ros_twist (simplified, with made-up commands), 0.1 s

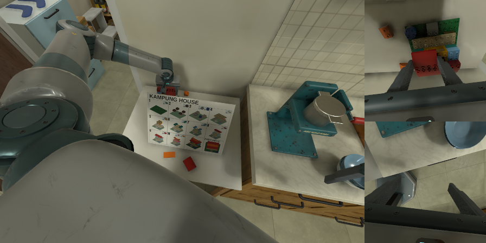R 443 -359 311, 0 0 -100, 0 -100 0, 128. L 611 465 95, 25 14 -96, -50 86 -1, 63. Base. Head 34 58. Camera 112 38 801, 43 30 -85, 56 -83 0

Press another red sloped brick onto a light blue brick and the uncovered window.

right_twist: {linear: {x: 0.000, y: 0.000, z: 0.000}, angular: {x: 0.00, y: 0.00, z: 0.00}}
right_gripper: {position: 0.128}
left_twist: {linear: {x: 0.007, y: -0.003, z: 0.001}, angular: {x: 0.00, y: 0.00, z: 0.00}}
left_gripper: {position: 0.053}
cmd_vel: {linear: {x: 0.000, y: 0.000}, angular: {z: 0.00}}
head: {pan: 0.00, tilt: 0.00}
